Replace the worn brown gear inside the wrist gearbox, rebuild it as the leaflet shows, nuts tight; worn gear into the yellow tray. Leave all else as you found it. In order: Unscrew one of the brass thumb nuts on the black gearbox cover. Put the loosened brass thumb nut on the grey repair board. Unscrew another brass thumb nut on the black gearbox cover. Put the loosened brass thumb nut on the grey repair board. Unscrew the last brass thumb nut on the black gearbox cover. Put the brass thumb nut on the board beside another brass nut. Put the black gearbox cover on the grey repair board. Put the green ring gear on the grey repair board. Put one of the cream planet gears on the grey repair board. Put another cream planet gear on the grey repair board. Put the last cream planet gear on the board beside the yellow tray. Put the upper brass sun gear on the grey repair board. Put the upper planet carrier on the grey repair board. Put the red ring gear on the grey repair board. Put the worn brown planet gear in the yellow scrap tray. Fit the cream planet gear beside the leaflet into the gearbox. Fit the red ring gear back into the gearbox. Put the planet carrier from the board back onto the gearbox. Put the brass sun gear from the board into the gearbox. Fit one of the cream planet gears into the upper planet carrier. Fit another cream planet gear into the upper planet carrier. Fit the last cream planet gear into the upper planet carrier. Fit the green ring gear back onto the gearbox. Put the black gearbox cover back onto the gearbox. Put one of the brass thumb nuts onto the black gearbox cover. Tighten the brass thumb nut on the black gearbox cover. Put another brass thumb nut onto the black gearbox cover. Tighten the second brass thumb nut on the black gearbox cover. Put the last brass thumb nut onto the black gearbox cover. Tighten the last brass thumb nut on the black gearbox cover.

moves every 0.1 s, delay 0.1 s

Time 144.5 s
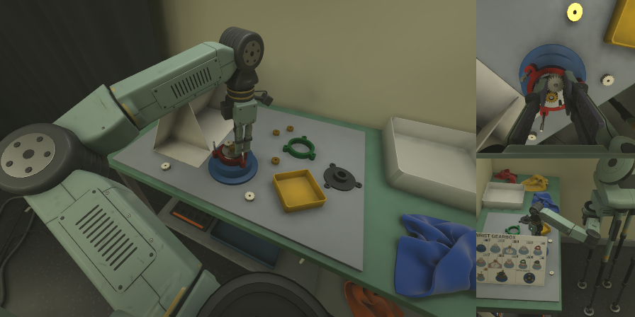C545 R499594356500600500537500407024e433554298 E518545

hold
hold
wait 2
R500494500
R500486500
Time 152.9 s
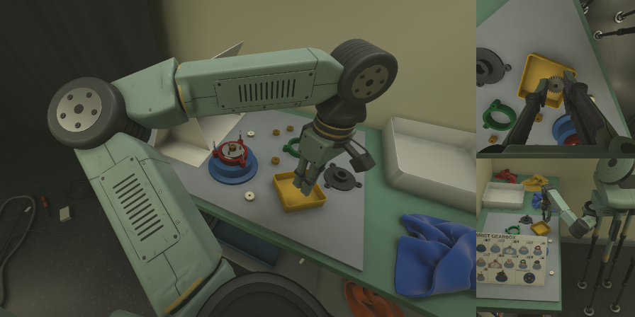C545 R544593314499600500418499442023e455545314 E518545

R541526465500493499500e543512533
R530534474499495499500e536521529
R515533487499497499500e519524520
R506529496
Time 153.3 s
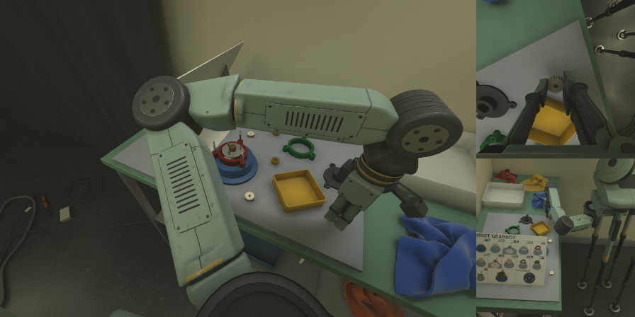C545 R556606303499600500423499436023e470552326 E518545

R501519500
R500510500
hold
hold
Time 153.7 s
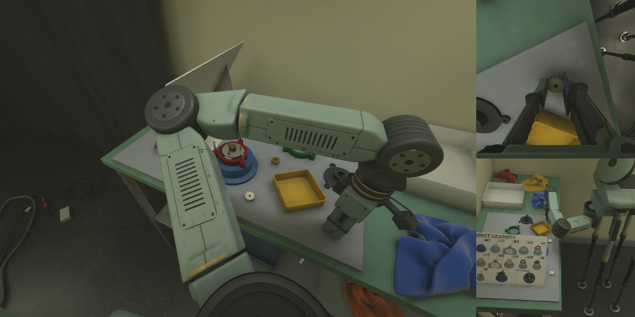C545 R557611303500600500423500436023e470555327 E518545

R500500500
hold
R500500500500500500512
hold
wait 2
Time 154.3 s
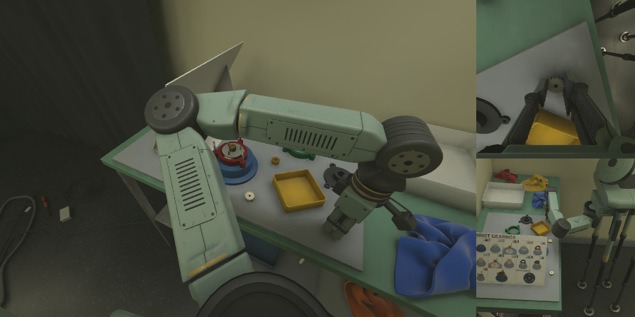C545 R557611303500600500423500436031e470555327 E518545

R500498500
R500488500
R498476502500500500489
R491469507500498500500
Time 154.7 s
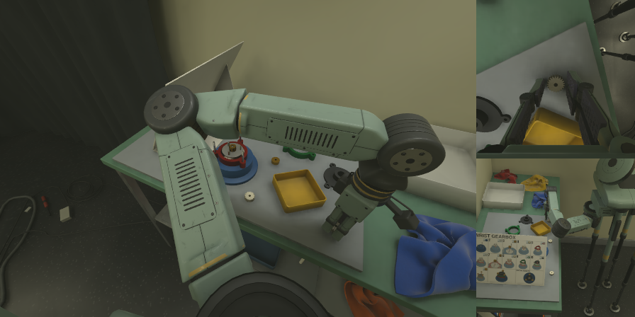C545 R557608303500600500423500436036e469553326 E518545

R482468515500496500500
R471472524500495500500
R463477531500493500500
R458481535500492500500
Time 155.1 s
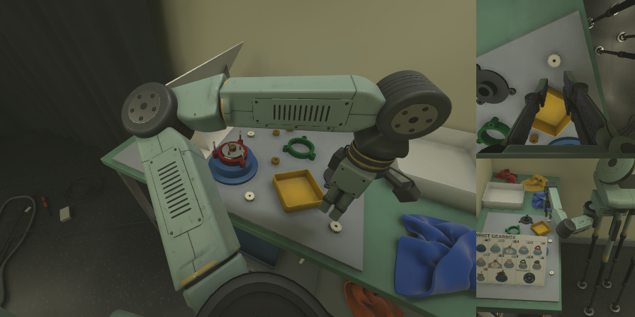C545 R547595311500600500427501431025e457553320 E518545

R457484536500492501500e463500473
R458487535500492501500e467492469
R458488534500492501500e472497473
R458490535500492501500e476495473
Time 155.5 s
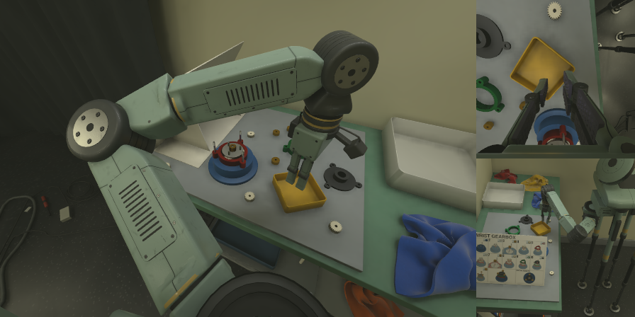C545 R529588326501600500436500423025e443553308 E518545

R457492536500492501500e479491472
R458493534501492501500e484495478
R457495535501492501500e486503484
R458497535501492500500e490497484
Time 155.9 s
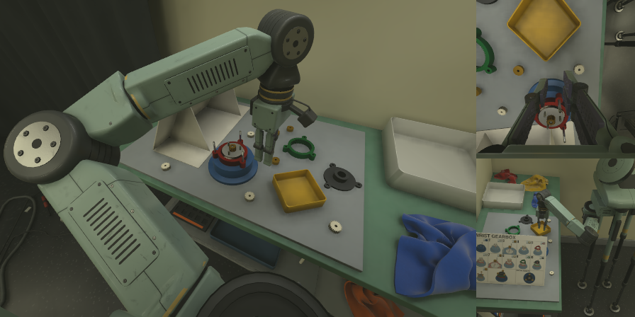C545 R511584341500600500446500416025e435552299 E518545

R459498534500492500500e493489483
R466497528501493501500e496491488
R476499520501495501500
R488500511
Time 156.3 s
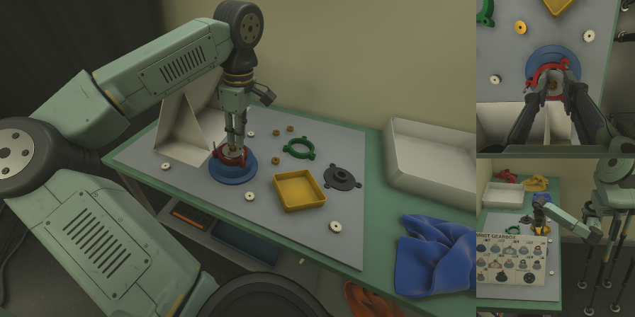C545 R495583353500600500455500411025e433550294 E518545

hold
hold
hold
R501509500500499500500
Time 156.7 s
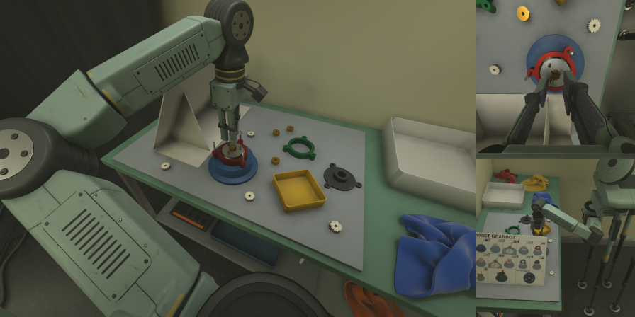C545 R493583355500600500456500410025e433550294 E518545

R501517500500498500500
R500520500
R500518500
R500515500
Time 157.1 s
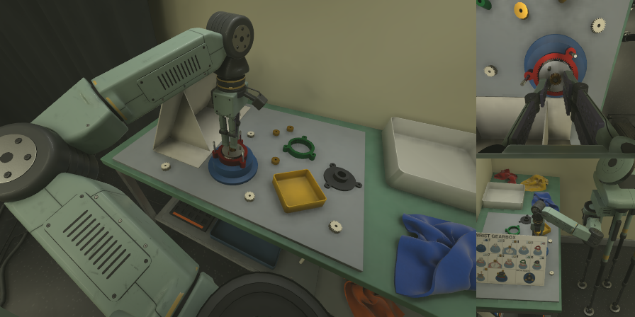C545 R493590355500600500458500409025e431553294 E518545

R500511500
R500506500
hold
hold
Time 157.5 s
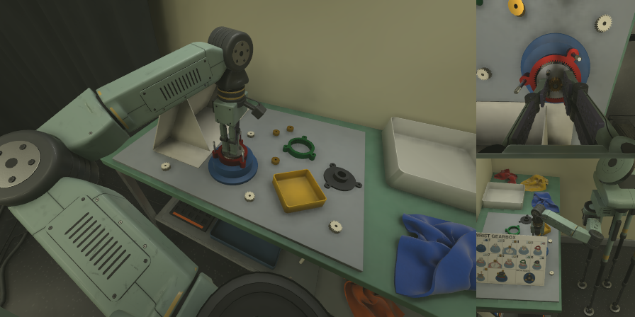C545 R493594355500600500458500409025e431555294 E518545

R500500500500500500487
hold
hold
hold
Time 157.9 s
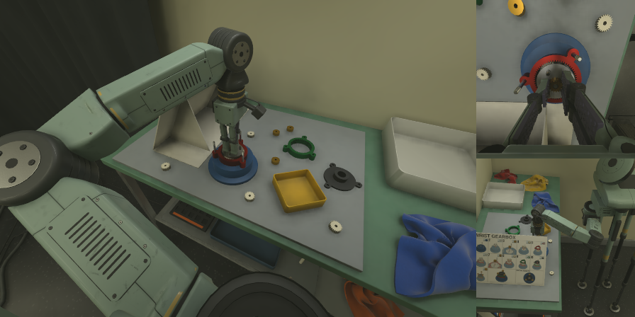C545 R493594355500600500458500409017e431555294 E518545

hold
hold
hold
hold
R500493500
